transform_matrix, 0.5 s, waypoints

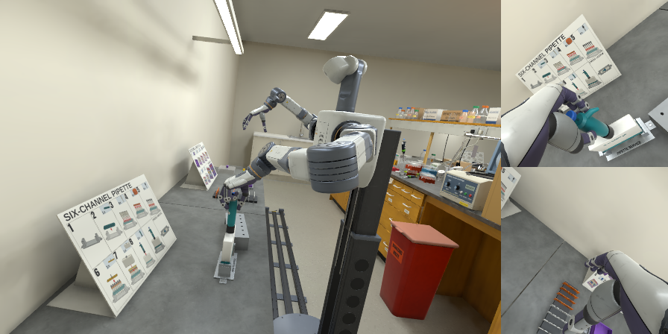R 376 -409 462, 0 0 -100, 100 0 0, 96, tips 15 -12 123, 21 106 124, 4 106 125, -13 107 122, -28 104 102. L 444 187 235, 2 -2 -100, -100 5 -3, 24, tips 15 -26 125, 24 -64 126, 6 -66 125, -9 -40 66, -22 -39 59. Base. Camera 434 1026 565, -4 -98 -22, -99 2 12
right matrix: 0.000 1.000 0.001 0.376 1.000 0.000 0.000 -0.409 0.000 0.001 -1.000 0.462; gripper: 0.096; thumb: 0.015 -0.012 0.123; index: 0.021 0.106 0.124; middle: 0.004 0.106 0.125; ring: -0.013 0.107 0.122; little: -0.028 0.104 0.102
left matrix: -0.048 -0.999 0.025 0.444 -0.999 0.048 -0.016 0.187 0.014 -0.025 -1.000 0.235; gripper: 0.024; thumb: 0.015 -0.026 0.125; index: 0.024 -0.064 0.126; middle: 0.006 -0.066 0.125; ring: -0.009 -0.040 0.066; little: -0.022 -0.039 0.059
base: 0.000 0.000 0.000

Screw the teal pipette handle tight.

left matrix: -0.063 -0.998 0.021 0.443 -0.998 0.063 -0.014 0.187 0.012 -0.022 -1.000 0.232; gripper: 0.007; thumb: 0.017 -0.045 0.119; index: 0.022 -0.054 0.123; middle: 0.005 -0.058 0.123; ring: -0.009 -0.040 0.063; little: -0.021 -0.040 0.057
